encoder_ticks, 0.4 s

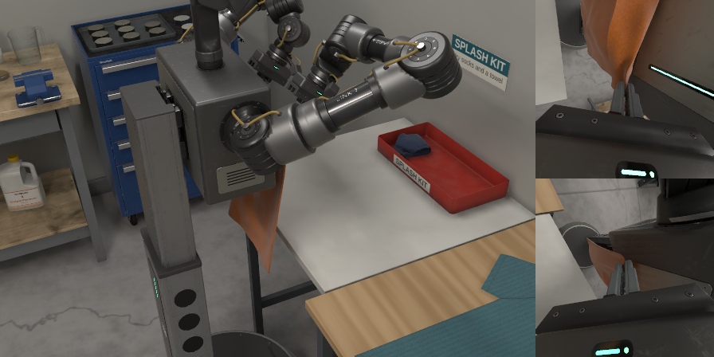R joints 120 28 -85 139 -44 65 143, 191 -131 1257, -65 -1 -76, -76 -1 65, 4. L joints 113 25 -83 141 -47 57 -35, 186 116 1226, -65 -1 -76, -76 -1 65, 4. Torso joints 822. Base. Camera -326 -1337 1990, 29 78 -56, 92 -38 -5
3412,2367,1079,3632,1545,2782,3673,4,3335,2332,1106,3653,1510,2699,1649,4,822,0,0,2048

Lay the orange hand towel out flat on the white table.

3380,2357,1054,3650,1529,2730,3646,3,3302,2321,1073,3665,1493,2649,1621,0,821,0,0,2048
